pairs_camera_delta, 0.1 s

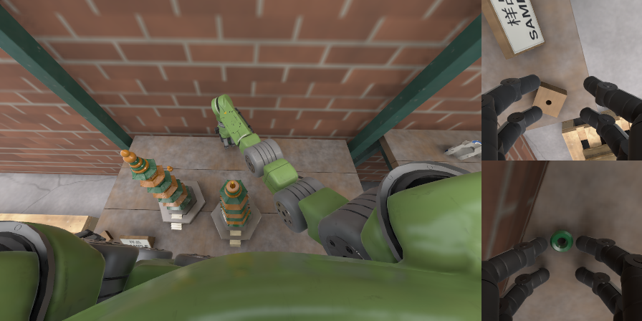R -74 -100 877, 0 49 87, 40 80 -44, 27, tips 18 -21 146, 18 22 146, -18 22 146, -18 -22 146. L -517 313 553, 0 48 88, -35 82 -45, 42, tips 18 29 147, 18 -29 147, -18 -28 147, -18 28 146. Base. Camera 737, 0 -49 -87

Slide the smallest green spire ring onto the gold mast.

R: position x=+0 y=+3 z=+5 rotation rx=+0.3 ry=-0.2 rz=+0.1 grip=-7 thumb thumb_x=+0 thumb_y=+3 thumb_z=-1 index index_x=+0 index_y=-4 index_z=-1 middle middle_x=+0 middle_y=-4 middle_z=-1 ring ring_x=+0 ring_y=+4 ring_z=-1 | L: position x=+0 y=+0 z=+0 rotation rx=+0.1 ry=+0.0 rz=+0.1 grip=+1 thumb thumb_x=+0 thumb_y=+0 thumb_z=+0 index index_x=+0 index_y=+0 index_z=+0 middle middle_x=+0 middle_y=+0 middle_z=+0 ring ring_x=+0 ring_y=+0 ring_z=+0 | base forward=+0 left=+0 turn_left=+0.0
